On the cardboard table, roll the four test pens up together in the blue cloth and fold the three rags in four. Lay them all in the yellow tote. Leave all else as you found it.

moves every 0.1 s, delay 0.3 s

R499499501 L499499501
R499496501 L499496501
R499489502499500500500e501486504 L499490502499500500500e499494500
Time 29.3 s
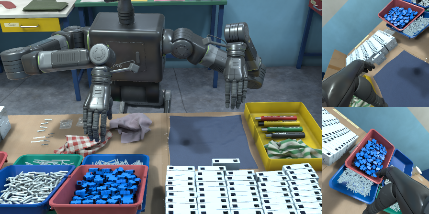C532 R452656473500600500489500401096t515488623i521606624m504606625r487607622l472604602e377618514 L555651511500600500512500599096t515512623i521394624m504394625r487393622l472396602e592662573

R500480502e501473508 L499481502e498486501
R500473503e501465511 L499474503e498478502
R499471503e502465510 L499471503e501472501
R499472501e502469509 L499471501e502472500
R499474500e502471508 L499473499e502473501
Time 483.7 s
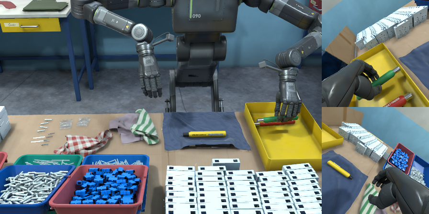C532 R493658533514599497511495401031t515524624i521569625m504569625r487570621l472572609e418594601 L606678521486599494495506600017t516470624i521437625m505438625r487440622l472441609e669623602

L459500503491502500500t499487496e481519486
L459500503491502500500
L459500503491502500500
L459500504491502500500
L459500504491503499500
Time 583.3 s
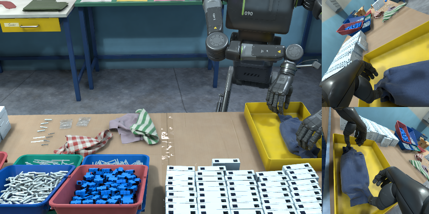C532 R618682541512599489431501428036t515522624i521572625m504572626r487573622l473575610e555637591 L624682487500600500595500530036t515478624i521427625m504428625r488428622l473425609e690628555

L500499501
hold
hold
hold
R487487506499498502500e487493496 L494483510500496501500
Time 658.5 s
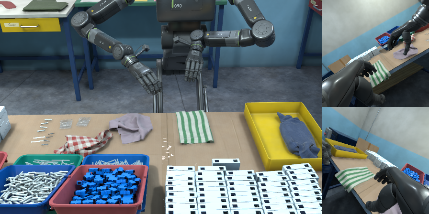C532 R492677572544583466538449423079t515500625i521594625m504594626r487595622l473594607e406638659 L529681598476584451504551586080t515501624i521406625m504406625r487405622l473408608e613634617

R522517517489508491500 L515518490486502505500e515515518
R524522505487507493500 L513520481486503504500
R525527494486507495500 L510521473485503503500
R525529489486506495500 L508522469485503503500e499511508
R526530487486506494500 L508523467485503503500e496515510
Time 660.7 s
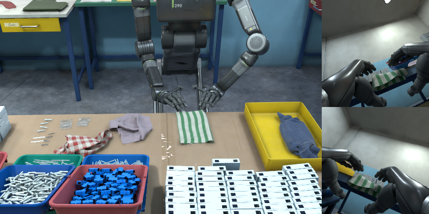C532 R520704569545538419501409458083t515498624i521596625m504596625r487597622l472597606e475676683 L540704569458538418499591542083t515502624i521404625m504405625r487404622l473407608e610651630

hold
R500497491 L500498490
R501495483500500499500 L501496480500500501500
R501495479 L501496475
R501497482 L500497478
R500496487 L500495484
R500495492t500502500i500498500m500498500r500498500 L501494490t500498500i500502500m500502500r500501500l500498499
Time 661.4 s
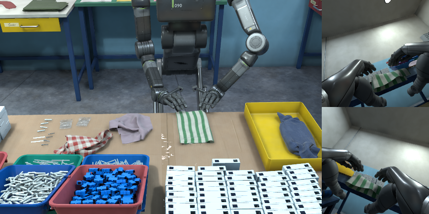C532 R520703563546538419500409458083t515498624i521596625m504596625r487597622l472597606e475676678 L540703563457538418499591542083t515502624i521404625m504405625r487404622l473407608e609650628

R500494497t500505501i500497501m500499500l500499501 L501494497t500495500i500503500
R500494501t500502500i500498500m500498500l500501500 L500494502t500498500m500502500r500502500l500499500
R500495504t500502500i500499500m500499500r500497500l500497501 L499496506t500497500i500502500r500506500l499502501
R499496505t500506500i500497500m500498500r500494500l500495502 L499497507t500492500i500505500m500503500r500508500l499503501
R499496505t500502500i500497500m500496500r500496500l500498501 L499498508t501500500i500501500m500501500r500503500l500501500
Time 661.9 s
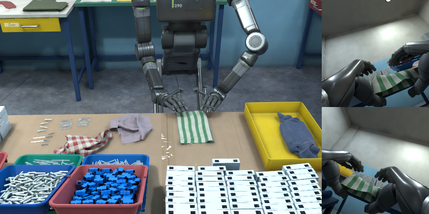C532 R521701559546538419500409458078t515501625i521593626m504594625r487595622l472596607e475676675 L540701558457538418499591542077t515499624i521407625m504406625r487405622l473408608e609649627

R499497505t500502500i500499500m500499500r500496500l500496502 L499498508t500495500i500504500m500503500r500504500l500503501e503498499
R500496505t500507500i500496500m500497500r500496500l501496501 L500496507t500499500r500501500l500500501
R500495505t500503500m500496500r500496500l500497501 L500494506i500501500m500501500r500503500l500503501
R500494504m500495500l500497500 L500494505t500493500i500504500m500503500r500504500l500504500
R500494504t500502500i500496500m500495500r500496500l500496500 L499494505t500496500i500505500m500505500r500504500l500503500
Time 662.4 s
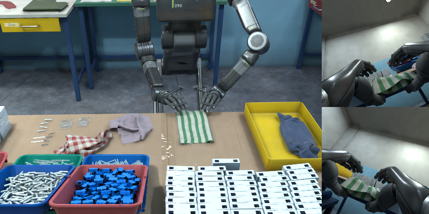C532 R520699562545538419500409458070t515506625i521590626m504591626r487588622l472590609e474677678 L540700562457538418499591542068t515494625i521412625m504409625r487413622l472410609e611648627

R500494504m500495500 L499493504t500496500i500505500m500505500l499499499
R499495504i500496500m500495500r500495500l500496500 L500493504t500497500i500505500m500505500r500504500l499497498
R499496504t500502500i500496500m500495500 L500495504m500505500r500503500
R500496504t500503500i500496500m500495500r500495500l500495500 L500496504t500496500i500505500m500505500r500505500l499499498
R500497503i500496500m500496500l500497500 L499497504t500496500m500505500l499498499
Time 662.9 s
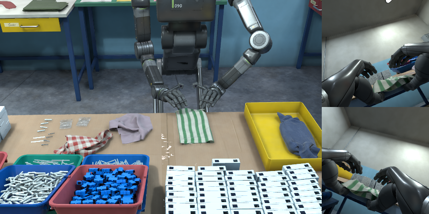C532 R520697564545538419500409458060t515510625i521585626m504584626r487583622l473585609e474677681 L540697564457538418499591542059t515489625i521417625m504414625r487417622l473418611e613647627

R500498502t500503500i500496500 Lt500499500i500501500m500501500r500504500l499493498
Rt500503500 L500500501t500493499i500504500m500502500r500505500l500497499
R500500501t500502500m500499500r500497500l500497500 Lt500499500i500501500m500501500r500501500l500504499
Rt500508499i500496499m500496499r500494500l500493500 Lt500493499i500504500m500503500r500503500l500512500
Rt500502500i500499500m500499500r500501500l500501500 Lt500502500i500499500m500501500r500497500l500505500
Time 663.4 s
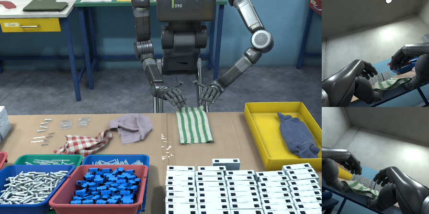C532 R520696565545538419500409458049t515514625i521578626m504578626r487578622l472580609e473677682 L540696566457538418499591542048t515484624i521422625m504420625r488424622l472412609e614647627

R499499500m500501500l500503500 Lm500501500
Ri500502500 L499499500
hold
hold
R500501501t500502500i500499500m500499500r500499500l500499500 L500500501t500499500i500501500m500501500r500501500
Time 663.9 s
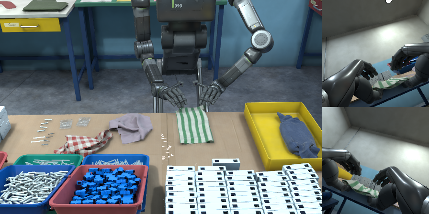C532 R520696565545538419500409458045t515517625i521577625m504577625r487578622l472580609e473677683 L540696566457538418499591542045t515483624i521423625m504423625r487422622l473420609e614647627

R501502502t500504499r500494500l500494500 L500502502500500499500t500498500r500506500l500506500
R501502502500500501500t501510499i500496500m500498500 L500503503t500492500i500504500m500502500
R500502502t500505500i500496500m500495500r500496500 L499502502t500496500i500505500m500505500l500503500
R499502502t500503500i500495500m500495500r500496500l500496500 L499502502t500496500i500505500r500504500l500504500
R499502502t500503500i500495500m500495500r500495500l500495500 Lt500497500i500505500m500505500r500506500l500504500
R500502501i500495500m500495500r500495500 L500502502i500505500m500505500r500505500l500504500
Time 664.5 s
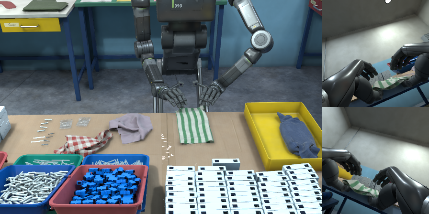C532 R521697566545538419501409458036t515524624i521574625m504575625r487572622l472574609e474677683 L540697566458538418499591542037t515478624i521427625m504425625r488428622l473425609e614647627

R500502501t500503500i500495500m500495500r500494500l500495500 L500502502t500497500i500505500m500505500r500505500l500505500
R500502501t500503500i500495500m500495500 L500502502t500497500i500505500m500505500l500505500
R499502502t500503500i500495500m500495500r500495500l500495500 L499502501t500496500i500505500m500505500r500505500l500505500
R499502502t500504500i500495500m500495500l500496500 L499502501t500496500i500505500m500505500l500505500
R500502501t499504500i500495500m500495500r500495500l500495500 L499502501t500496500i500505500m500505500r500505500l500505500
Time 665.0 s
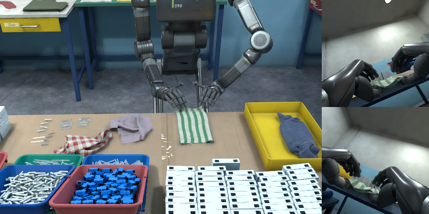C532 R521698567545538419501409458026t515527624i521567625m504567625r487565622l472568609e474677683 L540698567458538418499591542027t515475624i521434625m504433625r488435622l473431609e614648628

R500502501t499504500i500495500m500495500l500496500 L500501501t500496500i500505500m500505500r500504500l500505500
R500501501t500504500i500495500m500495500r500494500l500495500 L500502502t500496500i500505500m500505500r500505500l500506500
R499501501t500504500i500495500m500495500r500494500l500495500 Lt499496500i500505500m500505500r500506500l500506500
R500501501t500504500i500495500m500495500r500494500l501495500 L500501501t499496500i500506500m500505500r500506500l500506500
Rt500504500i500495500m500495500r500494500l501494500 Lt500496500i500506500m500505500r500506500l500506500
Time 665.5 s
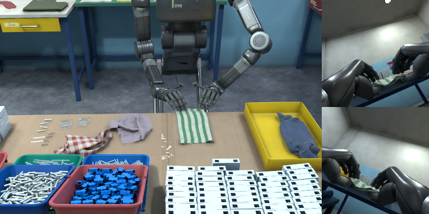C532 R521699568545538419501409458012t515532624i521559625m504560625r487559622l472561609e474677683 L540699568458538418499591542013t516469624i521441626m504440625r488441622l473439609e613649629

Rt500505500i500494500m500494500r500494500l500495500 Lt500495500i500506499m500505500r500506500l500506500
Rt500505500i500494499m500494499r500494499l500495500 Lt500495500i500506498m500505500r500506499l500505500
Rt500506499i500493498m500494499l500496500 Lt500494500m500506500
R499499500t500507499m500494499 Lt500493499m500506499
Rt501510497m500497498 Lt501491497i500505498m500503498
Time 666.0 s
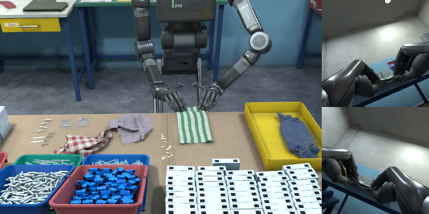C532 R521700568545538419501409458001t515537625i521553626m504552626r487550622l472553609e474677684 L540700568458538418499591542001t515464625i521449626m504447626r487450622l472449610e613649629

Rt502517494i499491497m500495497 Lt501483495i499510497m501505497
Rt502523491i498487495m501493496 Lt502478492i499513495m501506496
Rt502522492
Rm501494497
hold
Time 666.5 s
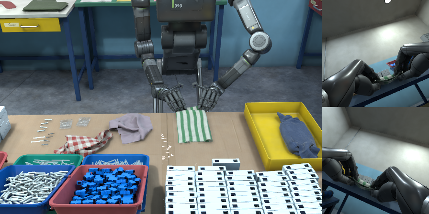C532 R520700568545538419501409458000t515538625i522552626m503550626r487547621l472549609e474677684 L540700568458538418499591542000t515463625i522449626m504450626r487453621l472451610e613649629

hold
Li496512495
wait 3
R500493506504500500500 L499493506505500500500
R500487512509500500500 L499487512509500500500e517487497
R500483516511500500500 L499482515510500501500
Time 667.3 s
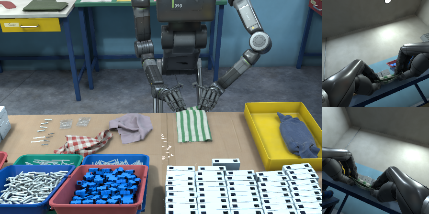C532 R520700568545538419501409458000t515538625i520552626m504550626r487547621l472549609e474677684 L540700568458538418499591542000t514463625i521448626m504450626r487453621l472451610e613649629

R499483515510500500500 L499483515510500501500
R499484515510500500500 L499483515511500500500
R499484515510500500500 L498483515511501500500
R499483515511500500500 L498483514511501501500
R499483514511500500500 L499483514510500501500
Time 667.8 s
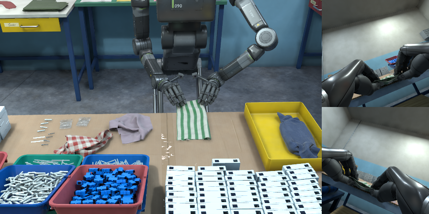C532 R521693574545550426501417445000t515538625i520552626m504550626r487547621l472549609e470675694 L540693575458550424499583556000t514463625i521448626m504450626r487453621l472451610e622642628

R499483513511500500500 L500483514511500500500e512486499
R499483513511500500500 L500483513511500500500e511485498
R499482513512500500500 L499483512512500500500e510485498
R499484512511500500500 L499485511511500500500
R499490508507500501500 L499490508507500500500
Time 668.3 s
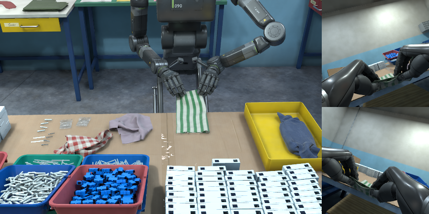C532 R520685583545564438501430428000t515538625i520552626m504550626r487547621l472549609e465674700 L540684584457565437499569572000t515463625i521448626m504450626r487453621l472451610e629636628

hold
hold
hold
L499499499
hold
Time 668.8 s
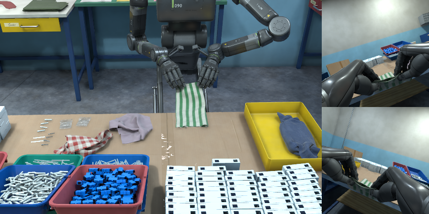C532 R520681587545571445501438421000t515538625i520552626m504550626r487547621l472549609e463673701 L540681587458571444499561579000t515462625i521448626m504450626r487453621l472451610e632632628

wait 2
R500497503501500499500e494500500 L500497503501500500500
R499494507502500500500e494499502 L500495507502500500500
R499493509503500500500e496498505 L500494510503501501500
R499493508e499498506 L499494509
R500496505502500500500e500499504 L499496505501500500500
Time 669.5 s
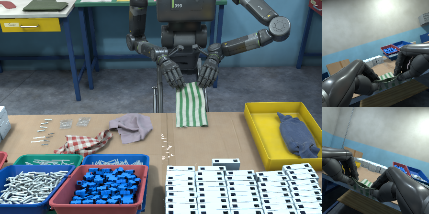C532 R520680588545571446501439420000t515538625i520552626m504550626r487547621l472549609e462673702 L540680589457572445498560580000t515462625i521448626m504450626r487453621l472451610e632632628

Re500500501 L500499501
L500500500501500500500
hold
hold
R500494491505500500500 L499494490505500500500
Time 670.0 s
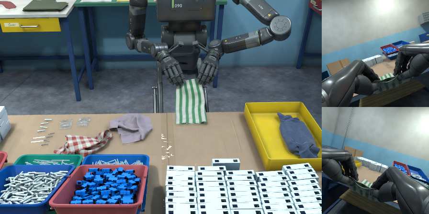C532 R520678591545573448501442419000t515538625i520552626m504550626r487547621l472549609e462672703 L540678591457573447499559581000t515462625i521448626m504450626r487453621l472451610e633632629

R500489483510499500500e494507466 L499489482510500500500
R500486478512499500500e489507452 L500486477512500500500
R500488478513500501500e487505448 L500488477513500500500
R500490477513500501500e489502445 L500489477514500500500
R499491476514500501500e495499447 L500490477514500500500
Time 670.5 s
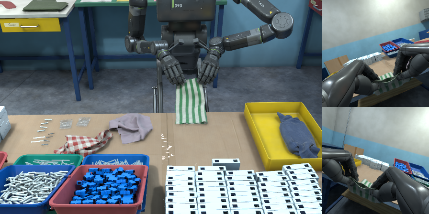C532 R520674585545579458502452412000t515538625i520552626m504550626r487547621l472549609e460675692 L540675585457579457498547588000t515462625i521448626m504450626r487453621l472451610e634626626

R499494476515500501500e502497452 L500493477514500500500
R500494476515500501500e507495454 L500495476515500500500
R501497476514500501500e502492453 L500497476515500500500
R500499476514500500500e496488453 L500499476515500500500
R498502476514500500500e498487458 L500502477514500500500
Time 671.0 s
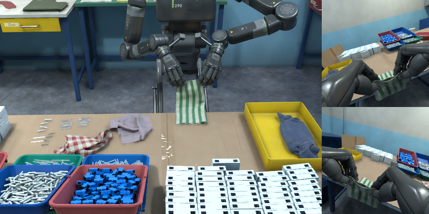C532 R520672574544587478502474403000t515538625i520551626m504550626r487547621l472549609e458674666 L539672575457587476498526597000t515462625i521448626m504450626r487453621l472451610e634613621

R499503477514500500500e504487464 L499504477513500500500
R500506478513500501500e503485466 L500507478513500500500
R501508479513500501500e498483467 L500509479514500500500
R500510480512500501500e500485471 L500510480513500501500
R499511481511500500500 L500511481511500501500
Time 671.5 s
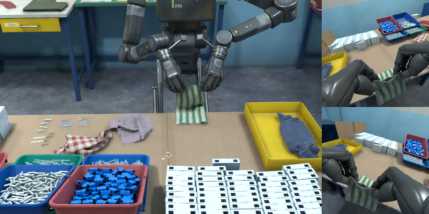C532 R520673563544590500502499400000t515538625i520551626m504550626r487547621l472549609e458667645 L539674563457590498499502600000t515462625i521448626m504450626r487453621l472451610e629603615

R500514483510500500500 L500514483510500500500
R500515484509500500500e504488482 L500515485509500500500e479495489
R500516485508500501500e499485481 L500516486509499500500
R498515485507501501500e500486483 L500515486508499500500
R499509491505501500500 L499510491505500500500
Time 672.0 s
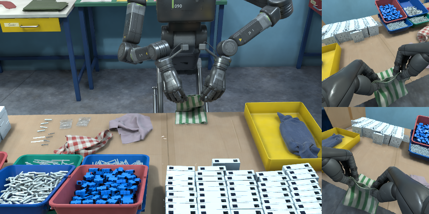C532 R520680554544588518503519402000t514538625i520551626m504550626r487547621l472549609e459661633 L539681554456588516499481598000t515462625i521448626m504450626r487453621l472451610e619598609

hold
hold
R500499502
hold
hold
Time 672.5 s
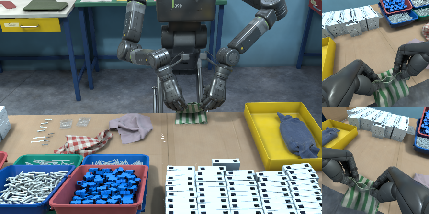C532 R520685550544587524502526403000t514538625i520551626m504550626r487547621l472549609e459657628 L539685550456587523499474597000t515462625i521448626m504450626r487453621l472451610e614599607

hold
hold
L500499502
R500498501 L500498503
hold
hold
